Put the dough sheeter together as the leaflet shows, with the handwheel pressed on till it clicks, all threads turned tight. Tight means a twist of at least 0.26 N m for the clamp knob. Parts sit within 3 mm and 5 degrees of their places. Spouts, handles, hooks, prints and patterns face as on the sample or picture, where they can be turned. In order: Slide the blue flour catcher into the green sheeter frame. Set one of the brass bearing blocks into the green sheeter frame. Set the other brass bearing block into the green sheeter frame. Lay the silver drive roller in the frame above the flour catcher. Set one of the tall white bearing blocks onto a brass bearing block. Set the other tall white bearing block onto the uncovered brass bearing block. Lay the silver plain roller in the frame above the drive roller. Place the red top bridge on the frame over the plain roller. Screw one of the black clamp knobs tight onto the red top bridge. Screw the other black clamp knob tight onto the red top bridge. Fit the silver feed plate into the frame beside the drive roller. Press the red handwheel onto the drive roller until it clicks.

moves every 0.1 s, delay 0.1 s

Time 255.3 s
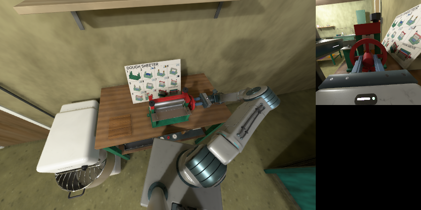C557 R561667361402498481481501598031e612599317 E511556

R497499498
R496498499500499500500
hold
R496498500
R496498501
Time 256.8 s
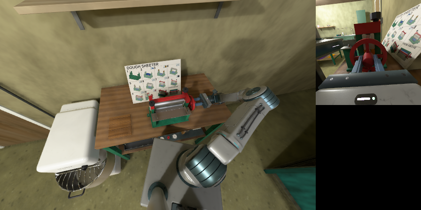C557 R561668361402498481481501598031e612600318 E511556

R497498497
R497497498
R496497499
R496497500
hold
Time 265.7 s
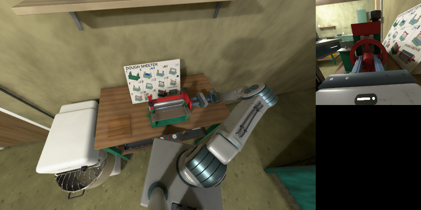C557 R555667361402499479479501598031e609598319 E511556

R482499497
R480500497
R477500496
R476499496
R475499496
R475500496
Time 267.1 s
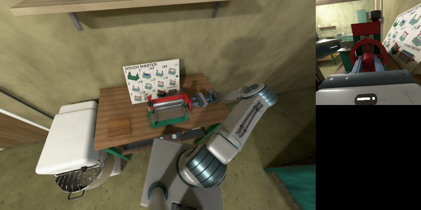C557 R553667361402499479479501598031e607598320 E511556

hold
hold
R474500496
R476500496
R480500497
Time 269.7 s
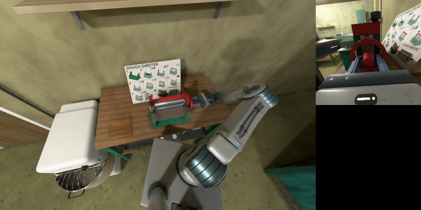C557 R557667362402499481481501598048e610598319 E511556

R516500503
R523499504
R525494505
R524488505
R520484504
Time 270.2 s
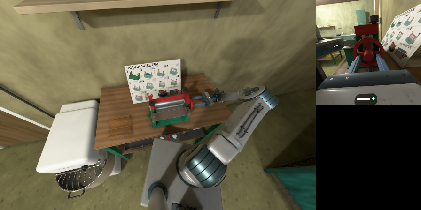C557 R566666363402499481481501598048e612600318 E511556

R515482503
R509485502
R505491501
R503496500
R501499500
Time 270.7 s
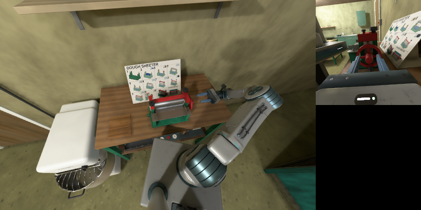C557 R574659365402499481481501598048e613597316 E511556

hold
hold
hold
hold
hold
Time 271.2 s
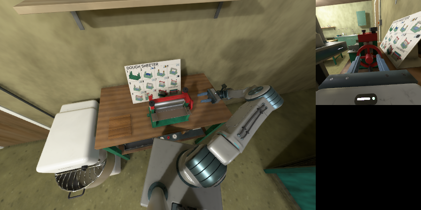C557 R574658365402499481481501598048e613597316 E511556

hold
hold
hold
hold
hold
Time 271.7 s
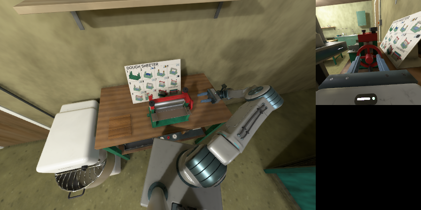C557 R574658365402499481481501598048e613597316 E511556

done
